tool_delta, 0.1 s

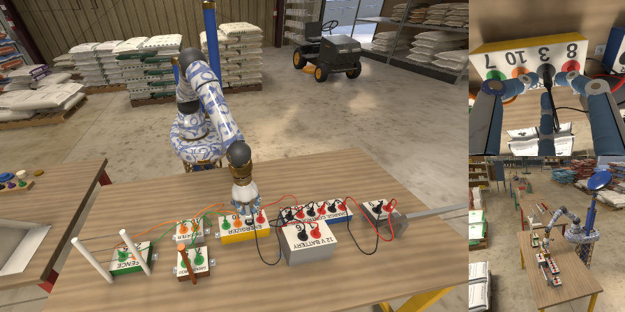R 14 614 480, 9 99 -9, 89 -12 -44, 27, tips 0 -21 147, 18 11 147, -19 10 147. Base. Camera 714, -3 60 80, 100 6 0

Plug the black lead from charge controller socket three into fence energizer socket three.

R500500496513506489501t500500501i499500500m500501500 B500500500
